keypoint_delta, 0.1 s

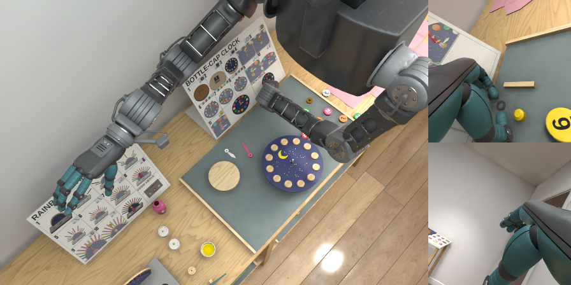R -329 790 233, -40 67 -62, -44 -74 -52, 96, tips 15 -12 123, 21 106 124, 4 106 125, -13 107 122. L 133 1434 839, 0 100 -1, -16 -1 -99, 14, tips 18 -26 106, 17 -67 108, 6 -44 75, -10 -40 66. Base. Camera 1439, -7 91 41, 100 8 0

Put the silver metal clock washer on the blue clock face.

R500500500t500500500i500500500r500500500 L501501499499500507497500494t500496500i501505500m500500500r500500500
